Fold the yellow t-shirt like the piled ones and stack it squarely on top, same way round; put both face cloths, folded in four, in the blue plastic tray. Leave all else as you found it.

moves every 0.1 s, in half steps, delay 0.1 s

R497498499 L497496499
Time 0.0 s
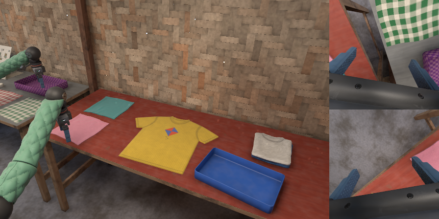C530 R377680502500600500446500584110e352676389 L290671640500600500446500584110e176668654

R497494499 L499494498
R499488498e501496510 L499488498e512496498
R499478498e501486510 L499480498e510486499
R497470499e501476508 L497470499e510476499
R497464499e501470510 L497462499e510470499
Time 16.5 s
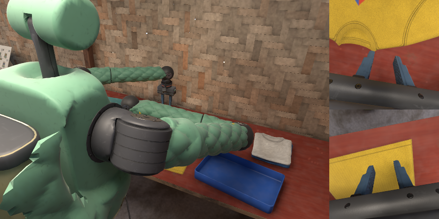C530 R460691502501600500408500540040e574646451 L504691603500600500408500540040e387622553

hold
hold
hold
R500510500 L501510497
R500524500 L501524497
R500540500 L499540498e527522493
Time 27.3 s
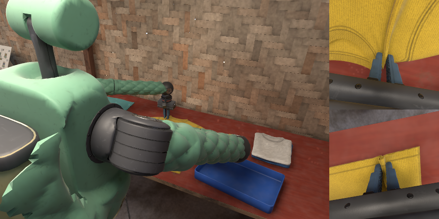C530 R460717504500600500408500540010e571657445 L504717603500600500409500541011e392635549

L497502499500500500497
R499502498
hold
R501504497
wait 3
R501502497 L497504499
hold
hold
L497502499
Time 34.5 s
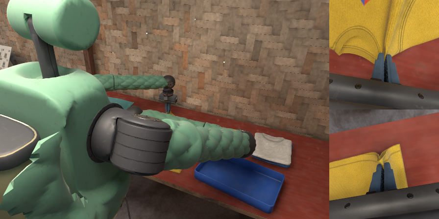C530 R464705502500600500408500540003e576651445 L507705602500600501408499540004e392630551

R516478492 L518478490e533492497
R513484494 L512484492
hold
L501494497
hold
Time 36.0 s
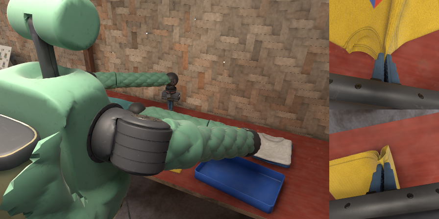C530 R467700501500600500408500540003e579648444 L511700600500600500408499540004e394627551

R512478492 L513476494
R519468489 L520464491
R523462488 L526460489
R524458485 L530458488
R527456486 L529458486
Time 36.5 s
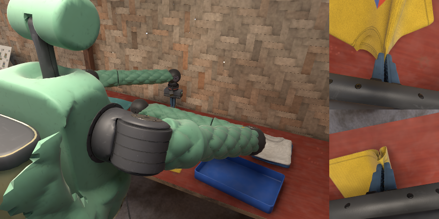C530 R472694499500600500408500540003e582644442 L515693599500600501408499540004e397625551

R529458486 L527458486499500498500
R528462484 L528458488
R526460485 L530456488e545482495
R526460485 L531458485
R529462486 L529462486
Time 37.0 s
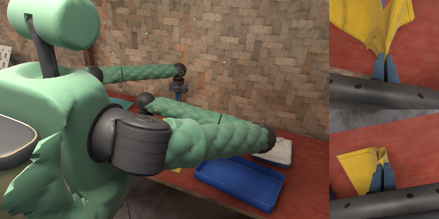C530 R479683496500600500408500540003e589638437 L523683596500600500408500540004e403620551

R529464486 L529462486
R531462485 L531460485
R528464484 L531462485
R530464483 L529464486
R530464483 L532462483
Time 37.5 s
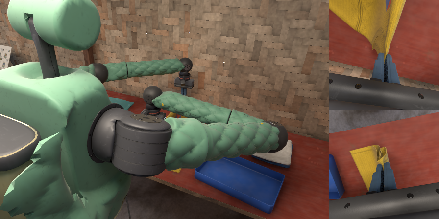C530 R488674492500600500408500540003e595632431 L531674592500600500408500540004e410616550

R533464484 L532462483
R530466483 L528466484e551482489
R523472486 L523474488
R514480491 L516478492
R505490496 L505488496
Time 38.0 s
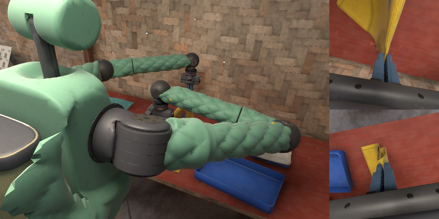C530 R496666488500600500408500540003e601626423 L540666589500600500408500540004e418611549

L499494498
hold
R497498499
hold
hold
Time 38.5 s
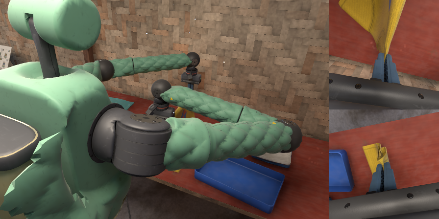C530 R497666488500600500408500540003e602625422 L540666588500600500408500540004e419611549

hold
R496496499 L496496499
hold
L496496499
hold
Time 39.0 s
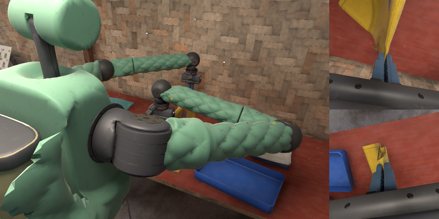C530 R496666488500600500408500540003e602625422 L540666588500600500408500540004e418611549

hold
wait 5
R488504502499500498500 L490502501499500498500
R480510505499500496500 L482510504499500496500
R474518509498500494500 L473518507497498492500
R469522513497500492500 L468522511495498493500
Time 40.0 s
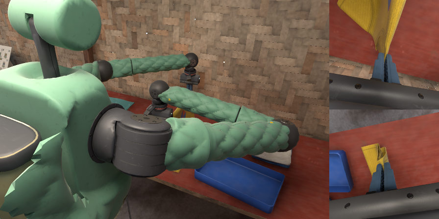C530 R494668489501600499408502540003e600626425 L538667589502600499408502540004e416612549

R464524512497500491500 L466524512495500491500
R464524512497500491500e471500550 L468526511497502491500
R468524511497500491500e475478551 L468524511497500491500
R468522511497500491500e473482550 L469524509497500491500
R468524511497500491500e470476553 L467524509497500491500
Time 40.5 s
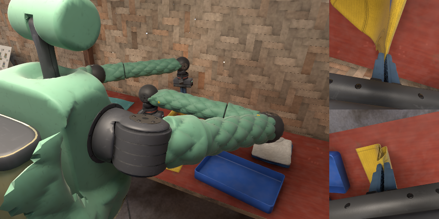C530 R486675493510599496409510540003e593626437 L530675592509599496409510540004e406618551

R469524513497500491500e470472553 L468524511497500491500
R469524513497500491500e466482550 L467524514494500489500
R466524512497500491500e463498547 L468524511494500489500
R468526511497500491500e462486549 L468524511497500491500
R470526510497500491500e461472552 L470526510497500491500
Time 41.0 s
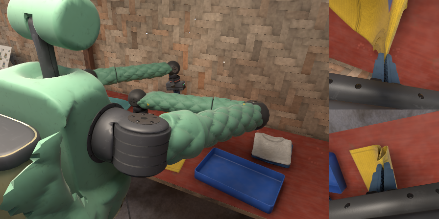C530 R478682496518598493410520539003e584621451 L522682596518598492410520539004e395624552

R470524510495500491500e461486545 L470522512497498491500
R470524510495500493500e460506537 L472524510497500491500
R470524510497500492500 L470526510497500491500
R472526510497500492500 L472526510497500491500
R472526510497500491500e457492540 L472524510497500491500
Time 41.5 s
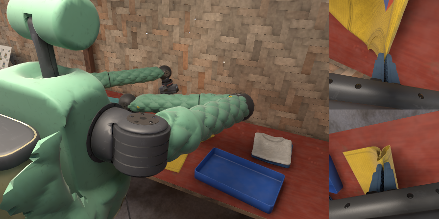C530 R470689500526596489412528539003e573618463 L514689599526596489412529538004e385630551

R472526510497500491500e452474546 L472524510497500491500
R470524510497500492500e454486539 L472524510495500493500
R472526510495500493500e454504533 L470526510495500493500
R474526509495500493500e455516528 L472524510497500491500
R474524509497500492500 L473524507497500491500
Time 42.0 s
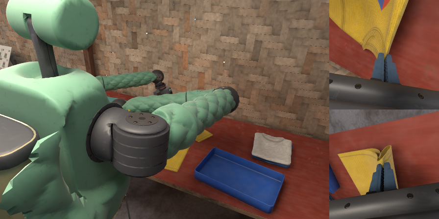C530 R462697503533593486415536537003e561616473 L506697603533593485415536537004e378636549

R477518506497500492500e460506525 L479520505
R485512505e469490521 L485512505499500496500
R492506501 L494504500
hold
hold
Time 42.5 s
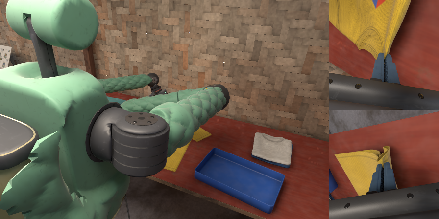C530 R458702505537592484416540537003e553616479 L502702604537591483416541536004e373640548

L501496497
hold
hold
R501496497499500498500 L501496497
hold
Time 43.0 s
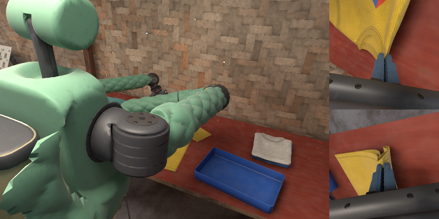C530 R458702505537592484416540537003e553616479 L502702604537591483416541536004e373640548

hold
R501498497
hold
L501496497
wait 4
R496500499 L494498500499500498500
R488504502499500498500 L489502504499500496500
R480508505499500496500 L481508507498500494500
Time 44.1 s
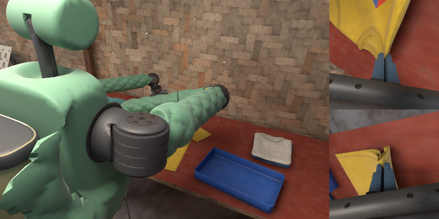C530 R458702505537591484416541537003e553616479 L502702605537591483416541536004e372640548

R475510507498500494500 L478510510500500494500
R474512509498500494500e456490526 L472512512500500494500
R473512507498500494500e450470532 L474510509498500494500
R475510509498500494500e454480526 L474510509498500494500e501508497
R477512506e462504518 L477510508499500496500
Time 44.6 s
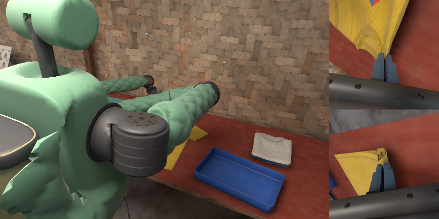C530 R452705508542589482418545536003e543614485 L495705608542589482419546536004e367643547

R475514509499500498500e466518512 L476512510
R475514509499500498500e466518512 L475514509499500498500
R475514509499500496500e463520511 L476512510499500496500
R475514509e465520510 L475514509
R475514509499500498500 L475514509499498498500
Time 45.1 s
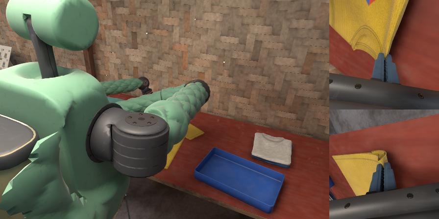C530 R445709511544588481420548535003e533616489 L489709611544587480420549535004e363644546

R477514508499500498500 L477514506499500498500
R481510507 L480508505501500497500
R486506503 L488504502
R494502500 L494502500
hold
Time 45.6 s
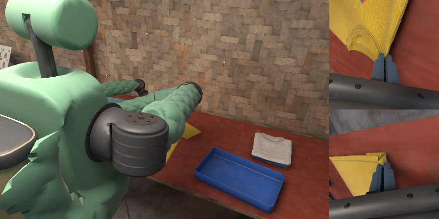C530 R439713513546587480421550535003e527618491 L483713613546587481421550535004e360646545

hold
hold
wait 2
R499496498500500500519 L499494498500500500518
R499494498 L499492498
R499492498 L499492498
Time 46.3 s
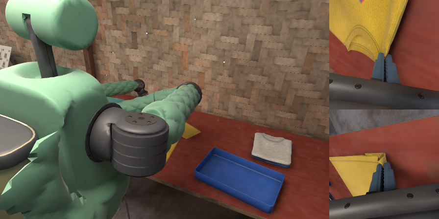C530 R439713513545587480421550535003e526619491 L483714613546587480421550535010e360646545

R499492498 L497492499
R497490499 L496490499
R496488499 L496486499
R492484501 L494482500
R490478501 L491476503
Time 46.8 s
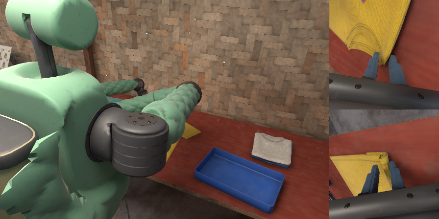C530 R438712514545587480421550535022e526618491 L482712613546587480421550535022e359645545

R488472502 L489472504
R488472502 L488470502
R492482501 L492480501
hold
L501496497
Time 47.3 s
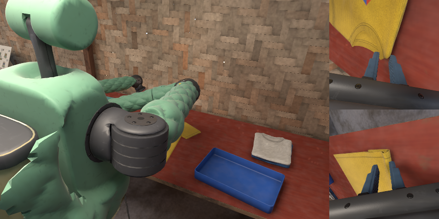C530 R435706515545587480421550535022e524615493 L479706615546587481421550535022e356643545

hold
hold
R499496498
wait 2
R501496497
hold
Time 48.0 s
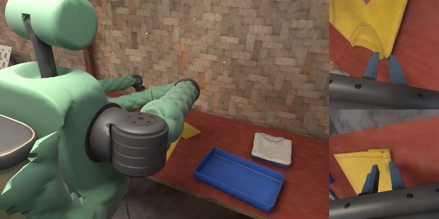C530 R435706515545587480421550535022e524615493 L479706615546587480421550535022e356643545

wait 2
R504478494503500503508 L504478492501500504509
R510460492505500509500 L508458487503500509500
R519444489507500514500 L517440481505500515500e527464518
R528440484508500518510 L524436477507500521513
R534450482508500518500 L532446476509500520500
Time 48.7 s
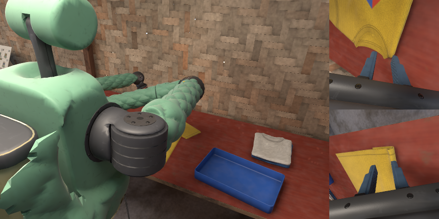C530 R437700514540590483418544536030e531611491 L481700613541590482418544536031e357639547

R540466480507500519500 L540464475508500518500
R545474478507500519500 L544476474508500518500
R550478474507500519500 L550476472507500519500
R556480472508500518500 L555478470507500519500
R561482468508500518500 L562478466508502518500e585480508
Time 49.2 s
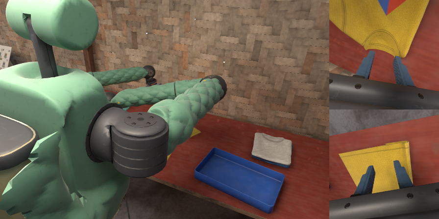C530 R448691509524596490412526539040e552607481 L491691607524596489412527538040e367631551

R569486466508500516500 L568482464508502518500e593480506
R572486462506500517500 L572484462508500518500e600482501
R578488462507500519500 L578488462508500518500e609486496
R580492462508500518500 L578492462508500518500e613490490
R569496466506500513500 L569492468507500514500e602492488
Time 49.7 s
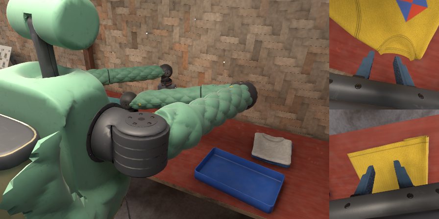C530 R466687500508600497409509540040e578606462 L509687598508600496409509540040e387625552

R547496475503500509500 L548494475505500509500
R521498486 L523496488
L503498497501500502500
R496498499
hold
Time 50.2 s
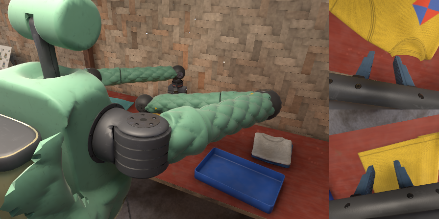C530 R477687495500600500408500540040e590607448 L520687593500600500408500540040e400623551

L501496496
L501496496
R499496498
L499496496
hold
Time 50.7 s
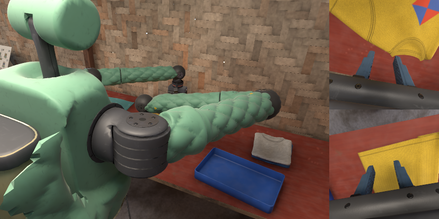C530 R478687495500600500408500540040e590607447 L521687593500600500409500541040e401623551

hold
hold
R499498498
R499506498 L497506499
R500522500 L498520501
R502540499 L498538501500498500500
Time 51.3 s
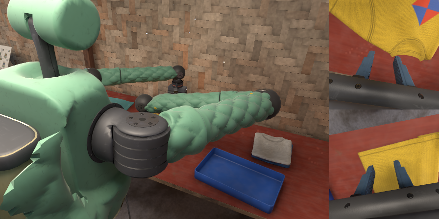C530 R477687495500600500408500540040e590607447 L520687593500600500409500540040e400623551

R503554501 L499554503
R503564501 L497566503
R503568501 L497566503e526532485
R504566501503498501500 L497564503e528530484
R504566501 L497564503502498499500e532534483
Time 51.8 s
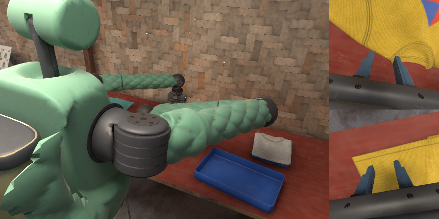C530 R478702496500600500408500540040e589616447 L520702594500600500408500540040e402630549

R504558499 L496558501e530534481
R500544500 L497542503e528526484
R500526500 L498526501e527518486
hold
hold
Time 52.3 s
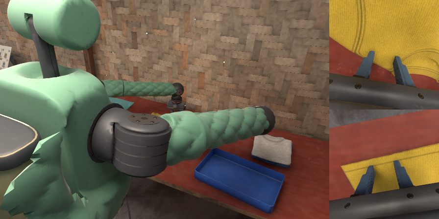C530 R479716497500600500408500539040e588623446 L520716595500600500408500539040e405636546

hold
R499498498
hold
R499500498 L498496501
R497500499
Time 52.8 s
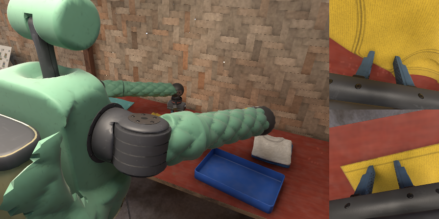C530 R479716496500600501408500539040e588624445 L520716595500600500408500539040e405636546

hold
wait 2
R499498498 L497498499
R499500498 L497500499
R499502498 L499504498
R497504499 L499504498
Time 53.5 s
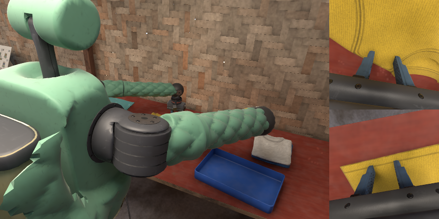C530 R479717496500600501408500539040e588624445 L520716596500600500408500539040e405636546

R497504499 L499504498
R499504498 L497504499
hold
hold
hold
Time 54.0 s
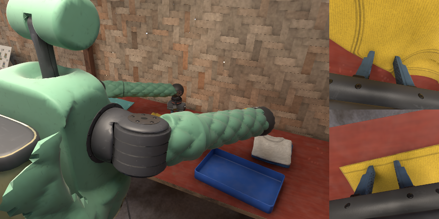C530 R479717497500600501408500539040e588624445 L520717596500600500408500539040e405636546

hold
hold
R499502498
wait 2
R499502498500500500496 L497504499500500500496
hold
L497502497
R497504499
hold
R499502498
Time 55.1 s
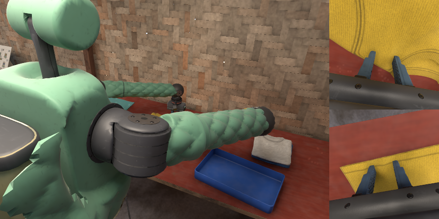C530 R479717497500600501408500539036e588624445 L520717596500600500408500539036e405636546

L497504499
hold
hold
hold
R499504498 L497502499
hold
hold
L497504497
hold
R499502498
hold
R499504498
hold
L497502499
hold
L497504499
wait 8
L497502497
hold
R499502498 L497504499
hold
hold
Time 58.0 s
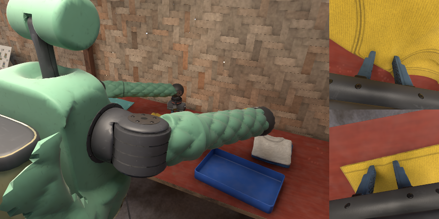C530 R479717497500600501408500539037e588624445 L520717596500600500408500539036e405636546

R499504498
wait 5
L497502499
hold
hold
L497504499
R499502498
hold
R499504498
hold
L497502499
R499504498500500500496 L497502499500498500496
L497504499
hold
R499502498500500500497
L497504497499500498495
